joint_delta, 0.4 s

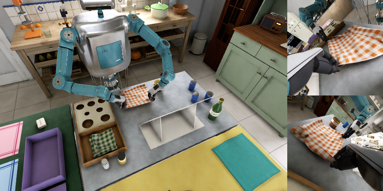R joints 42 33 -52 94 69 -63 -36, 457 -104 55, 0 0 -100, 26 97 0, 0, tips 16 47 124, 21 59 125, 4 53 125. L joints 64 30 -73 65 101 -66 -75, 510 143 55, 1 0 -100, 11 99 1, 0, tips 17 -47 124, 21 -60 125, 4 -51 126. Torso joints 349. Base. Camera 1134 -360 928, -57 38 -73, 54 84 2

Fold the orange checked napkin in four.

R526507512549495461563500t500511496i499492497m501497498 L509572508637476521634500t499488495i499507498m500505497
